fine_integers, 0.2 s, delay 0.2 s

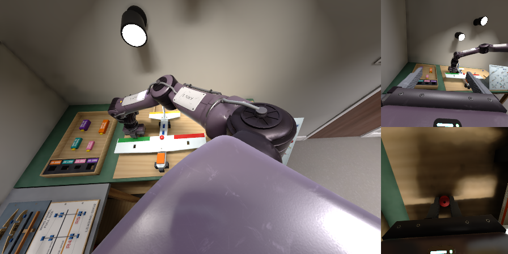R 595 -191 29, 0 0 -100, -77 -64 0, 23. L 449 398 402, 48 -88 -7, -87 -48 11, 110. Base. Head -53 55. Camera 99 -55 729, 34 -46 -82, -80 -60 0
59465,-19092,2939,28449,-13303,-14,2348,44897,39850,40206,16532,-8692,14479,11000,0,0,0,-9299,9578

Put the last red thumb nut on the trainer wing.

61192,-22530,5812,29930,-9335,328,1089,44890,39860,40203,16531,-8686,14476,11000,-9,-6,3,-9293,9577
